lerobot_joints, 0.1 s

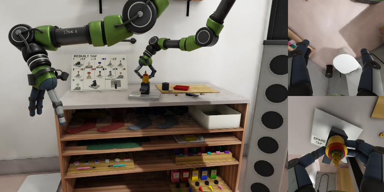R joints 4 21 70 35 -70 117, 633 -196 125, -1 0 -100, -60 -80 1, 39, tips 0 -29 129, 12 27 130, -12 28 131. L joints 41 32 52 -27 -114 -45, 443 593 129, 0 0 -100, -100 0 0, 126, tips 0 75 145, 12 -74 147, -12 -74 147. Torso joints 782. Base. Camera -142 906 344, 56 -79 -24, -81 -58 1
{"right_j1.pos": 3.6, "right_j2.pos": 20.8, "right_j3.pos": 69.6, "right_j4.pos": 34.8, "right_j5.pos": -70.2, "right_j6.pos": 117.0, "right_grip.pos": 31, "right_thumb_x.pos": 0.0, "right_thumb_y.pos": -28.8, "right_thumb_z.pos": 128.9, "right_index_x.pos": 11.5, "right_index_y.pos": 27.3, "right_index_z.pos": 130.3, "right_middle_x.pos": -11.5, "right_middle_y.pos": 27.9, "right_middle_z.pos": 130.5, "left_j1.pos": 40.8, "left_j2.pos": 32.3, "left_j3.pos": 51.8, "left_j4.pos": -27.2, "left_j5.pos": -113.8, "left_j6.pos": -45.3, "left_grip.pos": 100, "left_thumb_x.pos": 0.0, "left_thumb_y.pos": 75.2, "left_thumb_z.pos": 145.4, "left_index_x.pos": 11.5, "left_index_y.pos": -74.1, "left_index_z.pos": 146.5, "left_middle_x.pos": -11.5, "left_middle_y.pos": -74.1, "left_middle_z.pos": 146.5, "t1.pos": 781.9, "forward.pos": 0.0, "left.pos": 0.0, "turn_left.pos": 0.0}

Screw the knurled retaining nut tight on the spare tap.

{"right_j1.pos": 0.5, "right_j2.pos": 16.2, "right_j3.pos": 76.1, "right_j4.pos": 18.6, "right_j5.pos": -56.2, "right_j6.pos": 150.3, "right_grip.pos": 19, "right_thumb_x.pos": 0.0, "right_thumb_y.pos": -23.2, "right_thumb_z.pos": 126.8, "right_index_x.pos": 11.5, "right_index_y.pos": 24.1, "right_index_z.pos": 129.1, "right_middle_x.pos": -11.5, "right_middle_y.pos": 23.5, "right_middle_z.pos": 129.3, "left_j1.pos": 40.9, "left_j2.pos": 32.3, "left_j3.pos": 51.8, "left_j4.pos": -27.2, "left_j5.pos": -113.8, "left_j6.pos": -45.3, "left_grip.pos": 100, "left_thumb_x.pos": 0.0, "left_thumb_y.pos": 75.2, "left_thumb_z.pos": 145.4, "left_index_x.pos": 11.5, "left_index_y.pos": -74.1, "left_index_z.pos": 146.5, "left_middle_x.pos": -11.5, "left_middle_y.pos": -74.1, "left_middle_z.pos": 146.5, "t1.pos": 782.0, "forward.pos": -0.2, "left.pos": 0.1, "turn_left.pos": 0.0}
